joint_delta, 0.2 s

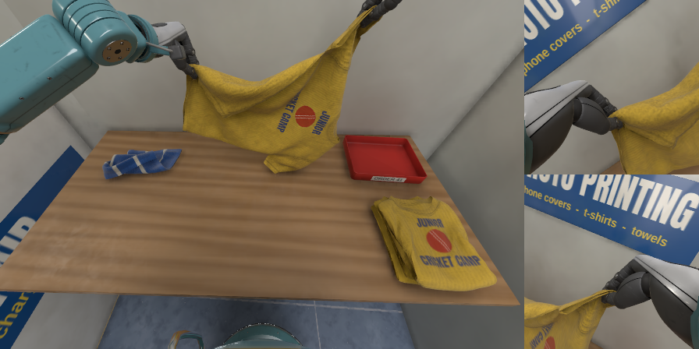R joints 104 50 -72 93 70 -53 52, 637 -202 464, 37 42 -83, 91 0 41, 0, tips 15 38 125, 22 49 125, 4 46 125. L joints 85 41 -62 102 41 -66 57, 636 159 362, 40 -19 -89, -91 5 -42, 0, tips 16 -38 125, 22 -51 126, 5 -46 124. Torso joints 328. Base. Head 0 50. Camera 138 0 579, 64 0 -77, 0 -100 0

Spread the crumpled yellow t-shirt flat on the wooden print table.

R478544491581480498551500t506537480i496475486m502489493 L466525495562485479532500t504462479i495526486m500510494
